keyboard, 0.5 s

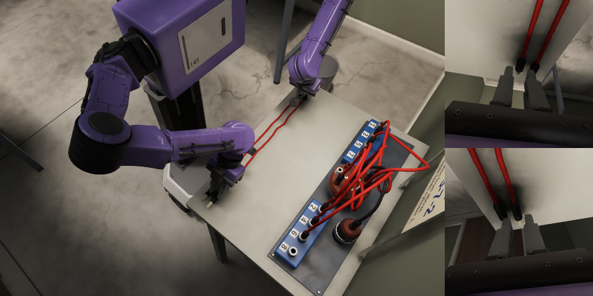R -47 818 333, -27 91 -32, 76 0 -65, 21. L 267 817 702, 27 91 32, -77 0 64, 21. Base. Camera 867, -4 86 51, 100 4 0

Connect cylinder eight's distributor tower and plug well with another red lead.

R> a5 f24 s6 L> d5 f24 w6
